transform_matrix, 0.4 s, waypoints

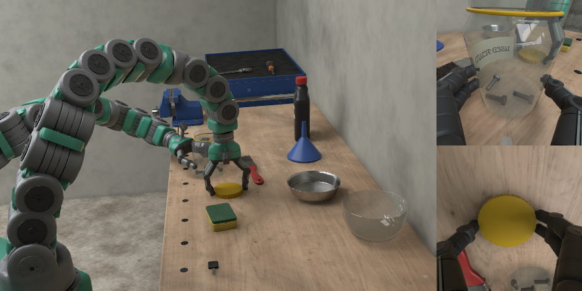R 626 -341 898, 0 0 -100, -67 75 0, 80, tips 0 -52 145, 12 45 147, -12 45 147. L 721 -194 924, -13 -97 -22, -99 13 0, 89, tips 0 56 145, 12 -51 146, -12 -50 146. Camera -549 -1213 1570, 75 57 -35, 58 -81 -7
right matrix: -0.745 -0.667 0.002 0.626 -0.667 0.745 -0.004 -0.341 0.001 -0.004 -1.000 0.898; gripper: 0.080; thumb: 0.000 -0.052 0.145; index: 0.012 0.045 0.147; middle: -0.012 0.045 0.147
left matrix: -0.025 -0.991 -0.129 0.721 -0.219 0.131 -0.967 -0.194 0.975 0.004 -0.221 0.924; gripper: 0.089; thumb: 0.000 0.056 0.145; index: 0.012 -0.051 0.146; middle: -0.012 -0.050 0.146

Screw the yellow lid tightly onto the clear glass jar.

right matrix: -0.745 -0.667 0.001 0.626 -0.667 0.745 -0.003 -0.341 0.001 -0.003 -1.000 0.915; gripper: 0.062; thumb: 0.000 -0.022 0.142; index: 0.012 0.023 0.144; middle: -0.012 0.023 0.144
left matrix: -0.025 -0.991 -0.129 0.721 -0.218 0.132 -0.967 -0.194 0.976 0.004 -0.220 0.925; gripper: 0.074; thumb: 0.000 0.027 0.144; index: 0.012 -0.030 0.146; middle: -0.012 -0.032 0.146
